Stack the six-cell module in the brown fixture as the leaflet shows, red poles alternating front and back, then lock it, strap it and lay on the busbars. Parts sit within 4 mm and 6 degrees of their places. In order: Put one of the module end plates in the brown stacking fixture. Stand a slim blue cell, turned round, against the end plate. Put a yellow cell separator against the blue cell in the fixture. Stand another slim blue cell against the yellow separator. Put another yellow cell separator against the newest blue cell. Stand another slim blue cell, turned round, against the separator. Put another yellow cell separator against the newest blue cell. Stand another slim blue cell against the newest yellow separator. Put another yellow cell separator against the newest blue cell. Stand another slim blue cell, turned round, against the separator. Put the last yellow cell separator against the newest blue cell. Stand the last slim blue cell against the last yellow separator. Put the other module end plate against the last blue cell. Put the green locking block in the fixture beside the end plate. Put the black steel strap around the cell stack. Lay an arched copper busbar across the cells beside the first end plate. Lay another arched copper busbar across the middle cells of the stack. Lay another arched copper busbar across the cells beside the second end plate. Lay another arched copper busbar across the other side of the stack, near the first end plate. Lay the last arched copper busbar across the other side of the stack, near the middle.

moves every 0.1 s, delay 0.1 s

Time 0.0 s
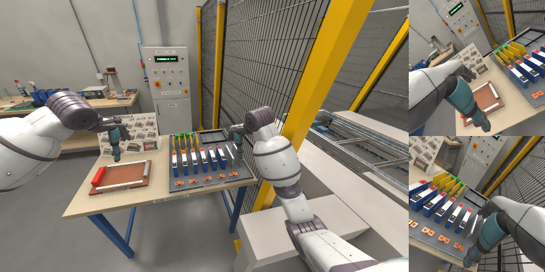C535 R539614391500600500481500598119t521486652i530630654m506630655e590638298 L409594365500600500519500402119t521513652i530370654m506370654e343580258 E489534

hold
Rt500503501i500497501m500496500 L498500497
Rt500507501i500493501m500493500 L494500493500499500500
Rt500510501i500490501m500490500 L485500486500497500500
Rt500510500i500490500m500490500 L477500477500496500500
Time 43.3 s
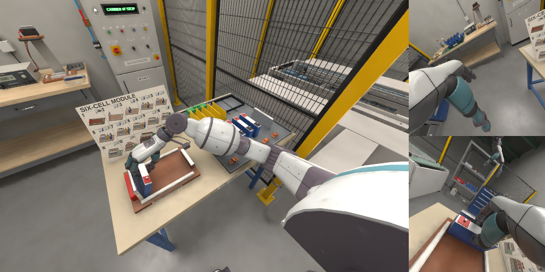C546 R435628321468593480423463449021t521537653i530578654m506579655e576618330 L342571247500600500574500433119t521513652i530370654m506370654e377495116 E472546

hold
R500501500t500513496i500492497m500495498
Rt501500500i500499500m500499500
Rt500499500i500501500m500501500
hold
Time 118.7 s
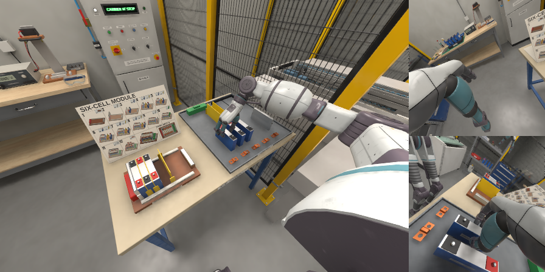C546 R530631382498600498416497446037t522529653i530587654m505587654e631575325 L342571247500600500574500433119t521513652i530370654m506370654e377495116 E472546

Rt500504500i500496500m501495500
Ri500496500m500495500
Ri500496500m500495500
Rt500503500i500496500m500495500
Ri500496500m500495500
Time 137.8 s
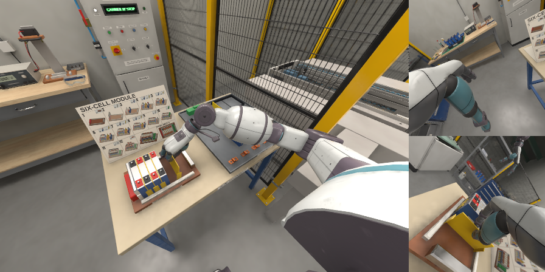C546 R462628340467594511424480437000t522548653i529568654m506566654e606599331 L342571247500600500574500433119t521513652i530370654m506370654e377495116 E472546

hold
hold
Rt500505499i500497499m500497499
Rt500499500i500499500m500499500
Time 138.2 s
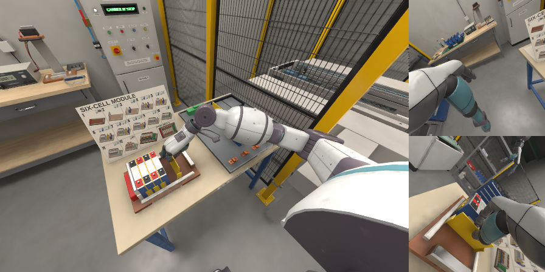C546 R462629340466593511425480437000t522548653i529568654m506566654e606599331 L342571247500600500574500433119t521513652i530370654m506370654e377495116 E472546

Ri500501500m500501500
hold
Rt500500499i500501500m500501500
Rt500499500i500502500m500502500
R500500500t500495500i500506500m500506500
Rt500491500i500509500m500511500
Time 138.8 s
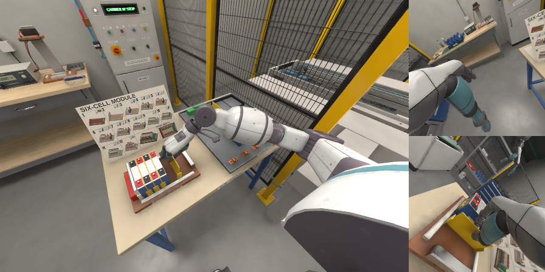C546 R462629340466593511425480437002t522546653i529570654m506568655e606599331 L342571247500600500574500433119t521513652i530370654m506370654e377495116 E472546

Rt500489500i500511500m500512500
Rt499488500i500511500m500512500
Rt499491500i500508500m500509500
hold
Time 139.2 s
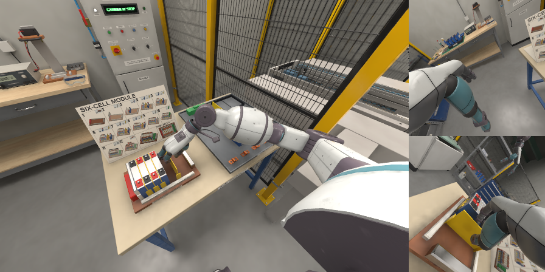C546 R462629340466593511425480437027t522534653i529582654m506581654e606599331 L342571247500600500574500433119t521513652i530370654m506370654e377495116 E472546

hold
hold
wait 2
R500499500
hold
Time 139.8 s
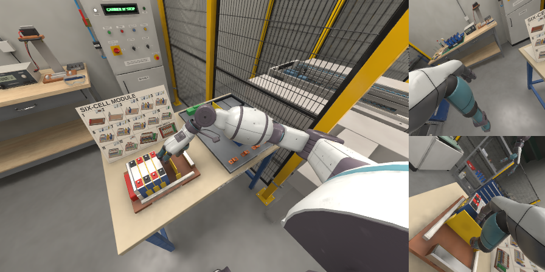C546 R462629340466593511425480437037t521529653i529586654m506587654e606599331 L342571247500600500574500433119t521513652i530370654m506370654e377495116 E472546

R500496500
R500491500
R501484501500501500500
R504477502500503499500
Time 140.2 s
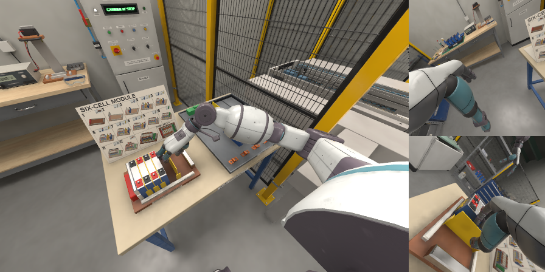C546 R462626340466593511424480437037t521529653i529586654m506587654e606599331 L342571247500600500574500433119t521513652i530370654m506370654e377495116 E472546

R508476504499507499500e510484504
R512481507499512499500
R516489510499516499500
R518493511499519499500
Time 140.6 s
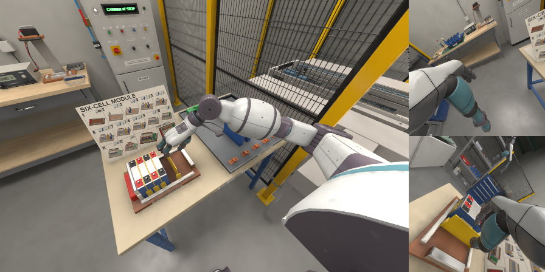C546 R466618342469594514417481447037t521529653i529586654m506587654e610593333 L342571247500600500574500433119t521513652i530370654m506370654e377495116 E472546

R519496512499520498500
R519497513499520498500
R519497513499520499500
R519497513499520499500
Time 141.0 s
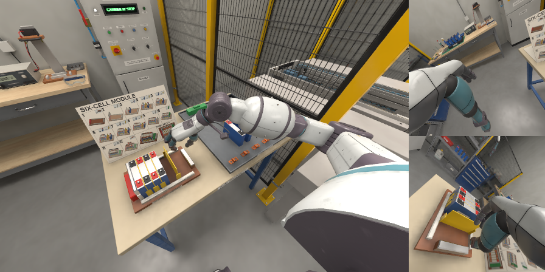C546 R474616347477595520405483472037t521529653i529586654m506587654e619588329 L342571247500600501574500433119t521513652i530370654m506370654e377495116 E472546

R519497513499520499500
R519497512499520499500
R519498512499520499500
R518497512499520499500
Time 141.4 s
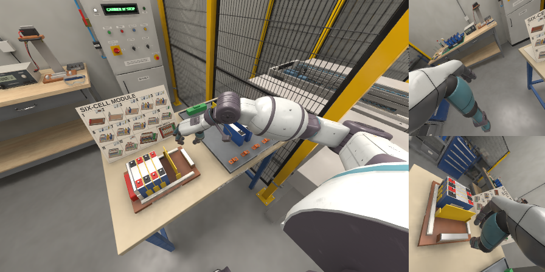C546 R482615352484596524401484500037t521529653i529586654m506587654e626584325 L342571247500600501574500433119t521513652i530370654m506370654e377495116 E472546

R517497513498519499500
R517497512498519499500
R518498512499518499500
R518499512499518499500
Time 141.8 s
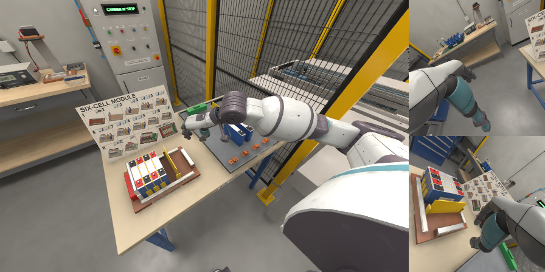C546 R489614357492597524405485527037t521529653i529586654m506587654e630582322 L342571247500600500574500433119t521513652i530370654m506370654e377495116 E472546

R517498512499518499500
R517499512498518500500
R517499512499518500500
R517500512499518500500
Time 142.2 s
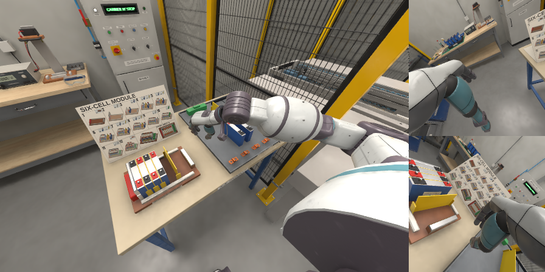C546 R497613362498597523414487550037t521529653i529586654m506587654e633581320 L342571247500600500574500433119t521513652i530370654m506370654e377495116 E472546

R517499512499518500500
R517499513498518500500
R517500513498518500500
R517500512498519500500
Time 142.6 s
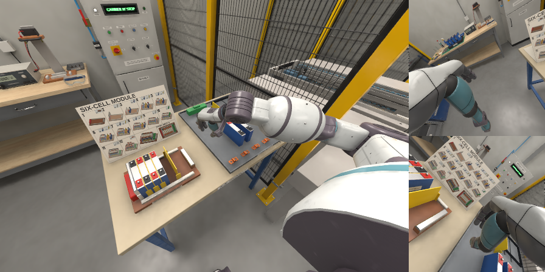C546 R504613367503598520430488570037t521529653i529586654m506587654e634582319 L342571247500600500574500433119t521513652i530370654m506370654e377495116 E472546

R518500512499519500500
R518501512499518500500e498501501
R517502512499518500500e497502502
R517501513499518500500
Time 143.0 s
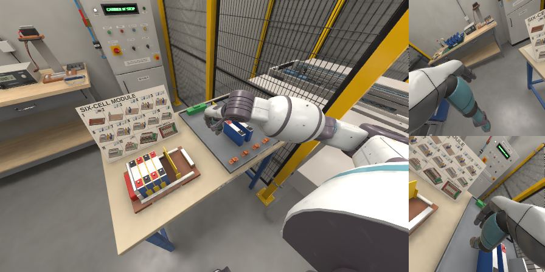C546 R511613372506598517450489586037t521529653i529586654m506587654e633583319 L342571247500600500574500433119t521513652i530370654m506370654e377495116 E472546

R517502512498518500500
R518502512498518500500
R518502512499518501500
R518502512499518501500
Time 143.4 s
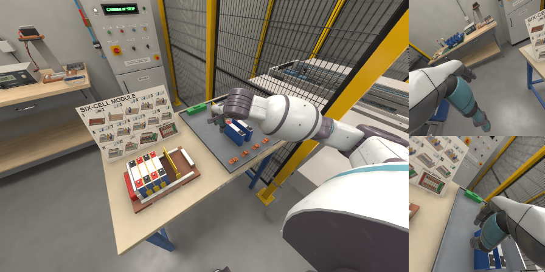C546 R519614377509599512474491596037t521529653i529586654m506587654e632584319 L342571247500600500574500433119t521513652i530370654m506370654e377495116 E472546

R518502512499518501500
R517503512499518501500
R517503513499518501500
R518503513499518501500
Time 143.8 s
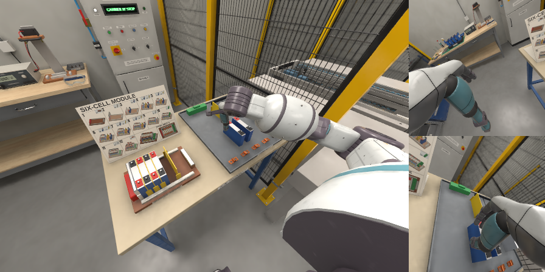C546 R526615382509599508499492600037t521529653i529586654m506587654e631586319 L342571247500600500574500433119t521513652i530370654m506370654e377495116 E472546

R519503513499518501500
R519504512499519501500e494505503
R519504513500519501500
R519504514500520501500
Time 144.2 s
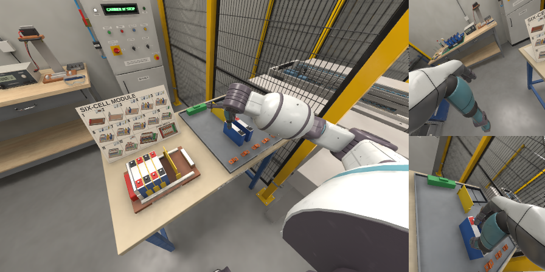C546 R533616387508600505525493597037t521529653i529586654m506587654e629589320 L342571247500600500574500433119t521513652i530370654m506370654e377495116 E472546

R520504513500520501500
R520504513500520501500
R520504513500520502500
R520505514500520502500e496498505
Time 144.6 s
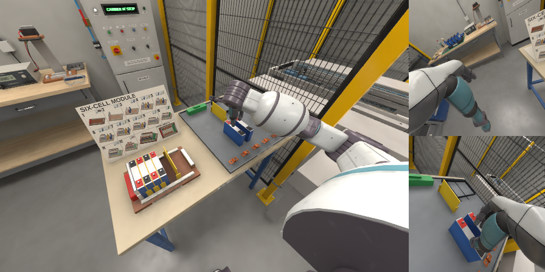C546 R542618392507600503551494586037t521529653i529586654m506587654e626592320 L342571247500600500574500433119t521513652i530370654m506370654e377495116 E472546

R520504514500520501500e503478511
R520504514500520501500e508464514
R518505512501519502500e507465512
R517507511501516502500e505474509
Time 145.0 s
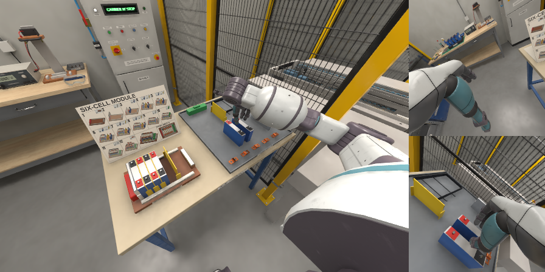C546 R549620397505600501573496568037t521529653i529586654m506587654e627585324 L342571247500600500574500433119t521513652i530370654m506370654e377495116 E472546

R513506508500512501500e503483506
R509505505500508501500e501490504
R504502503500505501500e500495502
R502502501500502500500
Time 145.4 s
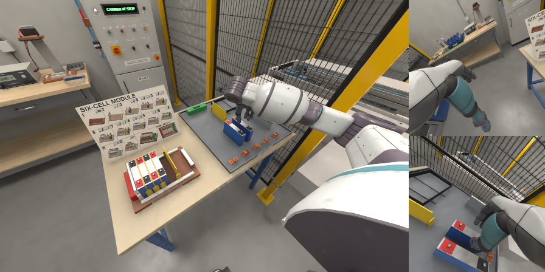C546 R554622400503600502583496556037t521529653i529586654m506587654e629577326 L342571247500600500574500433119t521513652i530370654m506370654e377495116 E472546

hold
hold
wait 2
R499505500
R499510500
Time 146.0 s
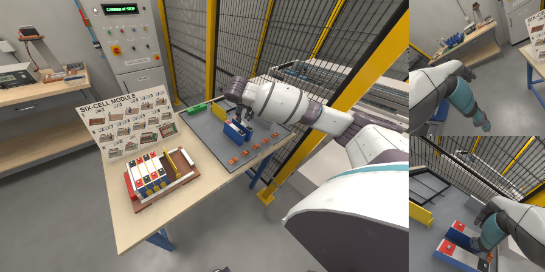C546 R555622400503600502583496555037t521529653i529586654m506587654e628577327 L342571247500600500574500433119t521513652i530370654m506370654e377495116 E472546

R500516500
R500518500
R500517500
R500513500
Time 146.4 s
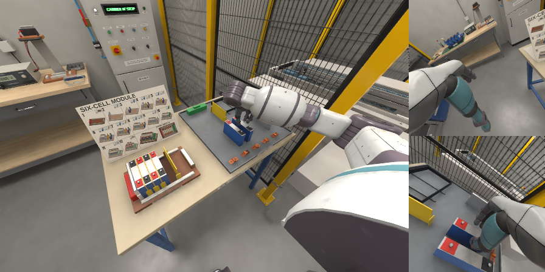C546 R554627400504600501583496555037t521529653i529586654m506587654e628579326 L342571247500600500574500433119t521513652i530370654m506370654e377495116 E472546

hold
hold
hold
hold
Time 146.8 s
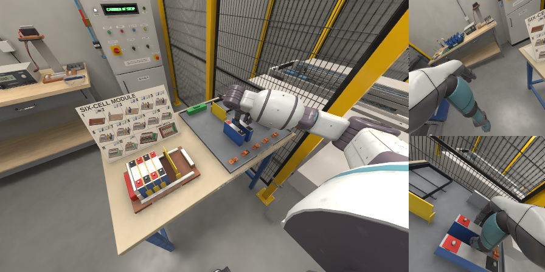C546 R554631400503600501583496555037t521529653i529586654m506587654e628580325 L342571247500600500574500433119t521513652i530370654m506370654e377495116 E472546

hold
Rt500503500i500498500m500497500
Rt500504500i500496500m500495500
Rm500495500
Rt500503500i500496500m500495500
Rt500503500i500496500m500495500
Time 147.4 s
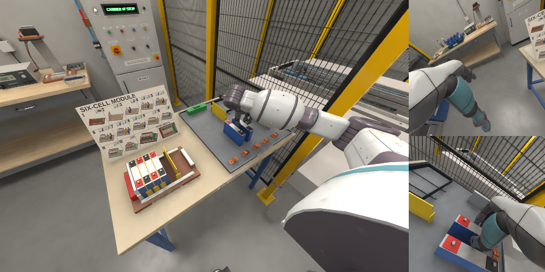C546 R554631400503600502583496555029t521533653i529583654m506582654e628580325 L342571247500600500574500433119t521513652i530370654m506370654e377495116 E472546

Rt500503501i500496501m500500499
Ri500496500m500501499
Rt500503499i500498499m500497499
Rt501513496i500491497m500493499
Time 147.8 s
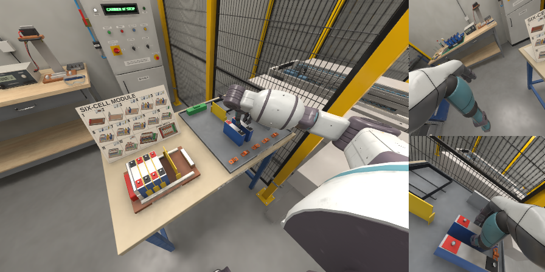C546 R554631401504600502583496555025t521535654i529580655m506581654e628580325 L342571247500600500574500433119t521513652i530370654m506370654e377495116 E472546

R500501500t502522493i500485495m500490498
R500497500t503524492i500484495m500491497
R500492500t503525492i500483495m501490497
R499479499
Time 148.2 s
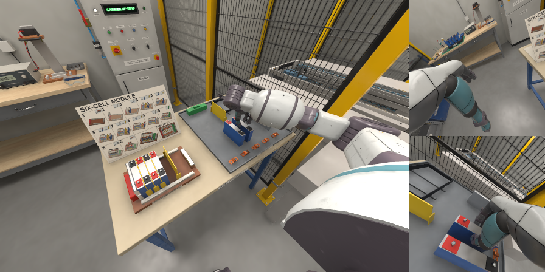C546 R554631400504600501583496555021t521537653i530578654m506579654e628580325 L342571247500600500574500433119t521513652i530370654m506370654e377495116 E472546

R498462499500499500500e502483506
R496448497500496500500i499484494m500490496e505468509
R495443495500494500500e506458510
R493447494500492500500e507460507
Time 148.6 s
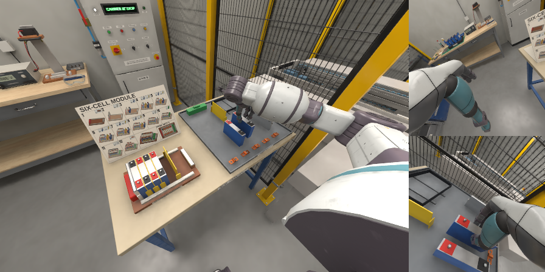C546 R554619400504600502582496557021t522536653i530578655m506578655e629574327 L342571247500600500574500433119t521513652i530370654m506370654e377495116 E472546

R490456492501489499500e506473503
R487468491501486499500e505484500
R485480489501483499500
R484488489501482499500
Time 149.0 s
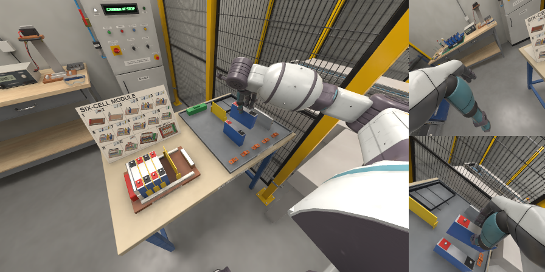C546 R550602397505600504573494568021t522536653i529578654m506578655e631562329 L342571247500600500574500433119t521513652i530370654m506370654e377495116 E472546

R483494487501481499500
R482496487501481499500
R482497487502480499500
R482498487502480500500
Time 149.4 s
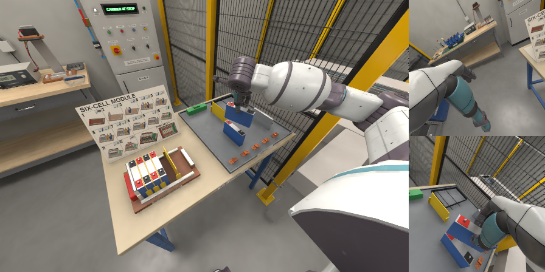C546 R543599393505600506553492585021t522536653i529577654m506578655e634560327 L342571247500600500574500433119t521513652i530370654m506370654e377495116 E472546

R482498486502479500500
R482497487502479500500
R483497487502480500500
R483497487502480501500
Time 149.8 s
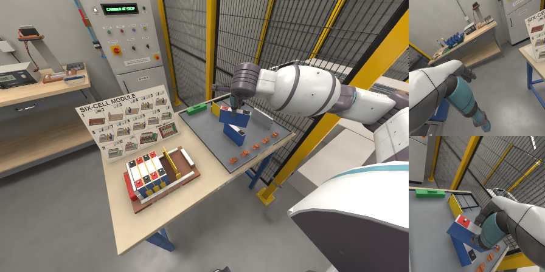C546 R536599388504599510526489596021t522536653i529577654m506578655e638558324 L342571247500600500574500433119t521513652i530370654m506370654e377495116 E472546

R483498487502480501500
R483498487502480501500
R483500487502480501500
R483501487502480501500
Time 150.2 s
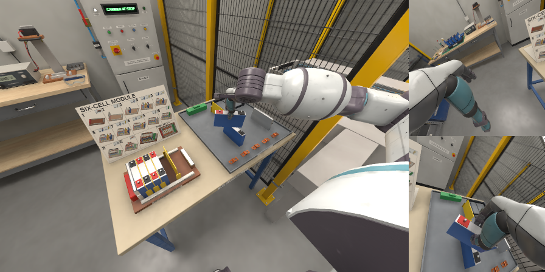C546 R529599383501599513499487599021t522536653i529577654m506578655e641555320 L342571247500600500574500433119t521513652i530370654m506370654e377495116 E472546

R483502487502480501500
R483503487502480502500
R483503488502480502500
R482504488502479502500
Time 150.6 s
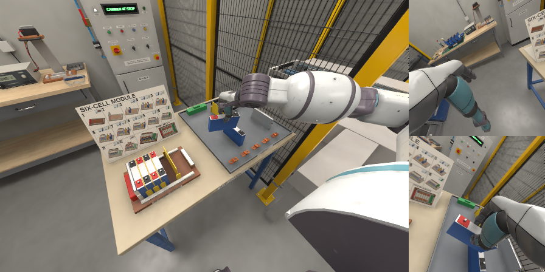C546 R522601378496599516472484595021t522536653i529577654m506578655e645552317 L342571247500600500574500433119t521513652i530370654m506370654e377495116 E472546

R482503488502479502500
R483503488502479502500
R483503487502479502500
R483503488502479502500
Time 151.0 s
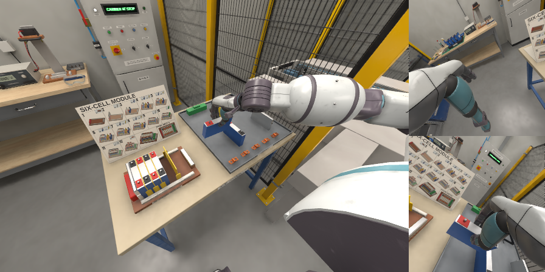C546 R514603373490598516446481582021t522536653i529577654m506578655e647551314 L342571247500600500574500433119t521513652i530370654m506370654e377495116 E472546

R482503488501479503500
R482503489501479503500
R483503488501479503500t501526492i500485495
R483503488501480502500e498500504
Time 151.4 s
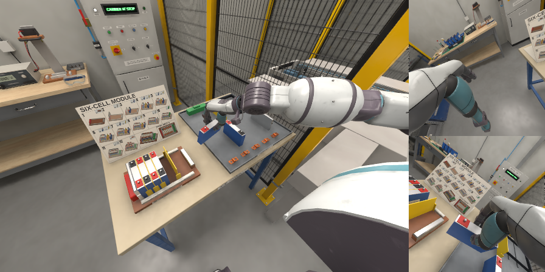C546 R507606368483597515425478563021t522536653i529577654m506578655e647551314 L342571247500600500574500433119t521513652i530370654m506370654e377495116 E472546

R483503488501480503500
R482503488500479503500
R482504489500479503500
R481503489500479503500
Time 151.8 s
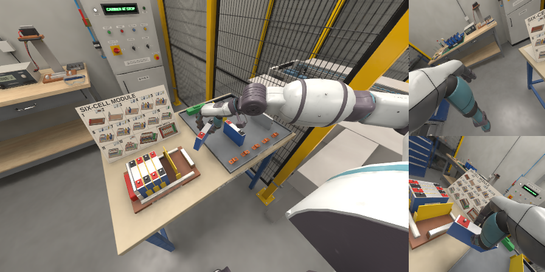C546 R500608363477597510412475539021t521536653i530577654m506578655e645552316 L342571247500600500574500433119t521513652i530370654m506370654e377495116 E472546

R482503489500479503500
R482503489500479503500
R482504489500479502500
R482503489500479502500
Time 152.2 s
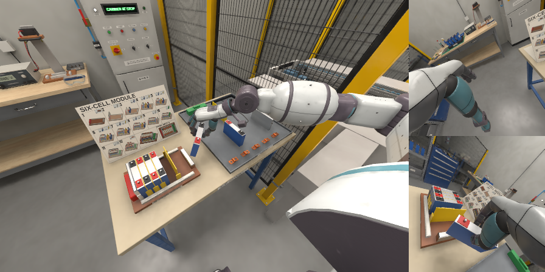C546 R492610359471596503405471512021t521536653i530577654m506578655e640557321 L342571247500600500574500433119t521513652i530370654m506370654e377495116 E472546

R482503488499479502500
R482503489499480503500
R482504489499480503500t502526491m500490495
R482504489499480502500
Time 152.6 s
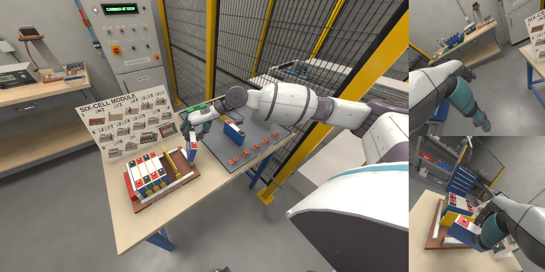C546 R485612354469595495406468484021t521536653i530577654m506578655e632566327 L342571247500600500574500433119t521513652i530370654m506370654e377495116 E472546

R482505489499480502500
R482507490499481502500e470520517
R485510491499483502500e472518514
R488510493499487501500e477515510
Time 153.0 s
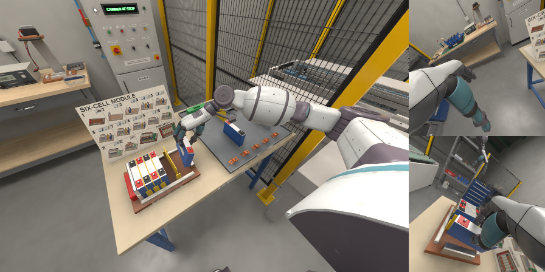C546 R478615349469594485415465460021t521536653i530578654m505578654e621575333 L342571247500600500574500433119t521513652i530370654m506370654e377495116 E472546

R493510495499492500500e484511506
R496507497500496500500e491506503
R499503499500498500500e497503501
Re499500500
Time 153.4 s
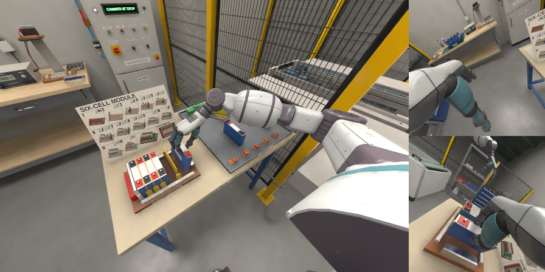C546 R474620347470593480422464449021t521536653i530578654m505578654e614580336 L342571247500600500574500433119t521513652i530370654m506370654e377495116 E472546

hold
hold
hold
hold
